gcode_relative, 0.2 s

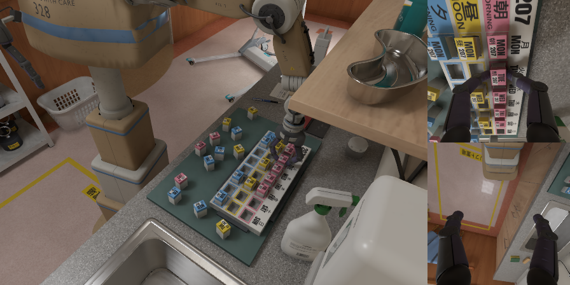R 284 -12 1274, 0 0 -100, 0 100 0, 126, tips 0 -74 146, 0 74 147. L 20 667 965, -1 0 -100, 23 97 0, 25, tips 0 21 146, 0 -21 146. Base. Camera 671 660 1640, -67 -25 -70, -35 94 1

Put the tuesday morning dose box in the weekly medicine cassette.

T2 G91 G1 X-0.1 Y-0.5 Z14.5 A0.0 B0.0 C0.0 S39.2
T2 M100 (thumb) 0.0 7.5 0.1
T2 M100 (index) 0.0 -7.6 0.1
